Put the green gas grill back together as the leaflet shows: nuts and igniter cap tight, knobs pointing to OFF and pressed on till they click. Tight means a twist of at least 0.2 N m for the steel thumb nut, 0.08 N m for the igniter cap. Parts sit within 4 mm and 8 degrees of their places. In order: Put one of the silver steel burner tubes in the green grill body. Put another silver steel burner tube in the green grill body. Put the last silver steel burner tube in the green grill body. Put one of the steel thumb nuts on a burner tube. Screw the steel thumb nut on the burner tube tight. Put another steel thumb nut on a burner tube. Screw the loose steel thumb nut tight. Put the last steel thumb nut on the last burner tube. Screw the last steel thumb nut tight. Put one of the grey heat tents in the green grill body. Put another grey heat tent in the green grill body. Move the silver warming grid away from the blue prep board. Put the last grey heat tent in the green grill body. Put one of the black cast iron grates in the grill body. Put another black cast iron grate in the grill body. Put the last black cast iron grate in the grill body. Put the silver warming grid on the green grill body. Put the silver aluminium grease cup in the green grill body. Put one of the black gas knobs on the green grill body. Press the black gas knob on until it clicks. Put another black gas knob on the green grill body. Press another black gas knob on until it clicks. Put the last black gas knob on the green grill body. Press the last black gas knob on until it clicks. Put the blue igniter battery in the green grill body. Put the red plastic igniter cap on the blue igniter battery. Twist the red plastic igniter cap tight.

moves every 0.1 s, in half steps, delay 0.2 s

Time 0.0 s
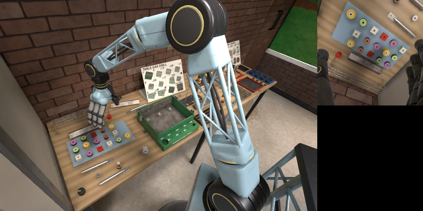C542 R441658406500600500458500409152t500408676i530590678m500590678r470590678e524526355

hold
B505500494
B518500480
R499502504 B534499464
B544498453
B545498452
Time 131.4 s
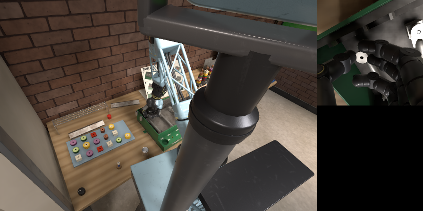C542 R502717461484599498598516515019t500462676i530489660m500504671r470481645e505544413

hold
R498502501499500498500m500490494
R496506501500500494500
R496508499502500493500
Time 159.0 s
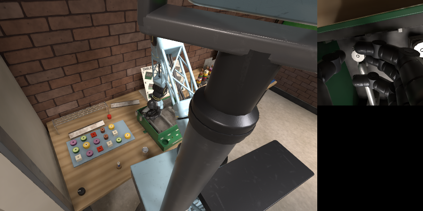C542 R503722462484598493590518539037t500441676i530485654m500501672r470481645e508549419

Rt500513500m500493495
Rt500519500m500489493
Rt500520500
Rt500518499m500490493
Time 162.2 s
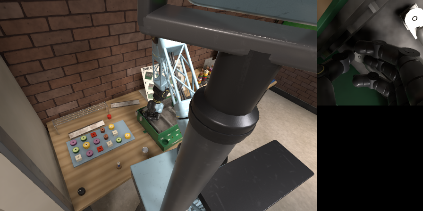C542 R503722460482598502598518489016t500458678i530485654m500497668r470481645e509546417

Rt500488500m500505504
Rt500476499m500506504
R500506494t500476499m500509505
Rt500478497m500504503
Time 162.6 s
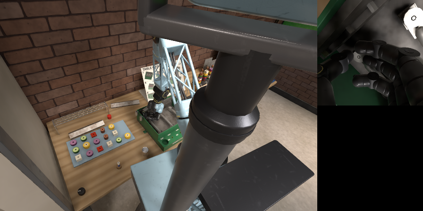C542 R504722459482598502598519489022t500453678i530485654m500498669r470481645e510546417

Rt500496499m500500501
Rt500505499m500498500
Rt500512499m500497499
Rt500510499m500498499
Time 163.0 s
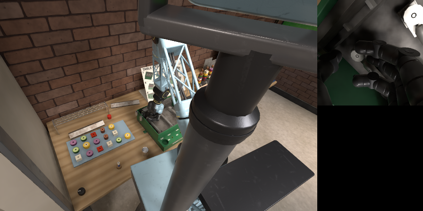C542 R504722459482598502598518490045t500434676i530485654m500503673r470481645e509546417

Rt500504500m500500499
Rt500499500m500501500
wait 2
R502500506500478500500e492506500
R501498510500458500500
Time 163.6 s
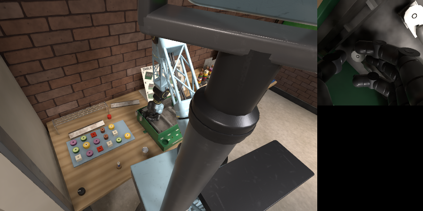C542 R504722459482598502598518490036t500442676i530485654m500501672r470481645e509546417

R500498513500448500500
R499500511498448501500
R499500511498454501500
R498500509500464500500
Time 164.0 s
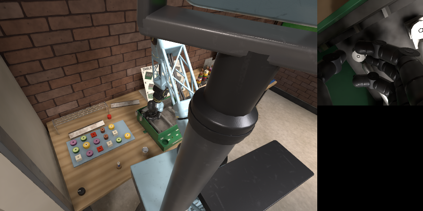C542 R503722461482598497597518515036t500442676i530485654m500501672r470481645e508547418

R500498506500478500500
hold
R500500500
hold
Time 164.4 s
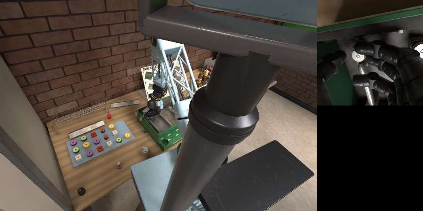C542 R503722462484598492590518540036t500442676i530485654m500501672r470481645e508549419

Rt500513500m500493495
Rt500517501m500489493
Rt500519500m500490493
Rt500517500m500492494
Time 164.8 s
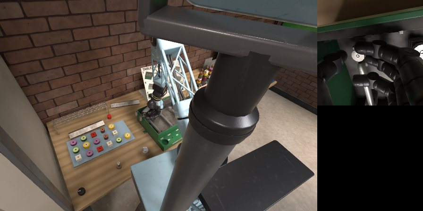C542 R503722462484598492590518540027t500447676i530485654m500498669r470481645e508549419

Rt500519498m500489492
Rt500519498
hold
Rm500487491
Rt500517497
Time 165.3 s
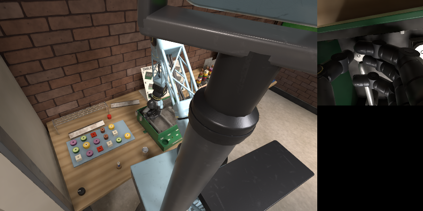C542 R503722462483598492590519541016t500457677i530485654m500497668r470481645e508549419

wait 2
R499504498502510499500
R496506493502520499500
R491506492499524498500
R489506491499524498500
R489506491500524500500
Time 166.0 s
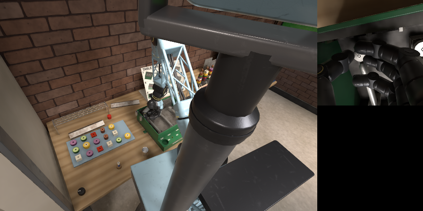C542 R503722462483598494592519534017t500458677i530485654m500497668r470481645e508548419

R489508491500526500500t500514497m500483490
R489510491499526498500m500482489
R489510491499524498500
R489510491498524501500t500514497m500482490
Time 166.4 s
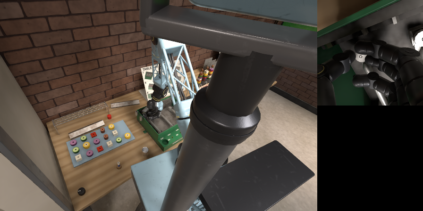C542 R502721461482598497597518518017t500460677i530485654m500501668r470481645e508547417

R488510489498524501500
R488510489498524501500
R486510489498522499500
R486510489498514499500
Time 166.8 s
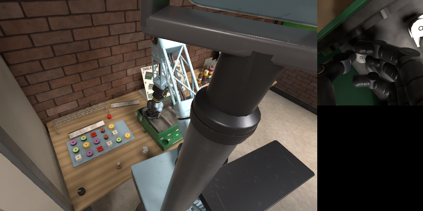C542 R502721461482598500598518500016t500462676i530485654m500501669r470481645e508546417

hold
hold
R499510490500500500500
R511510488
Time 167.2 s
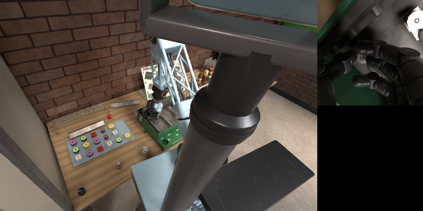C542 R502721461482598502598518490016t500463676i530485654m500502669r470481645e507546416

R511508488
Rt500514497m500485491
Rt500516497m500487492
R504508493
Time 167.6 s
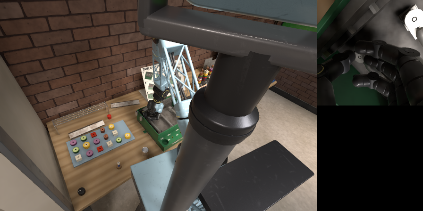C542 R503721460481598503598519490015t500459677i530485654m500498668r470481645e510546417

Rt500489500m500505504
Rt500476500m500507504
Rt500476500m500509505
R498502499t500477498m500504503
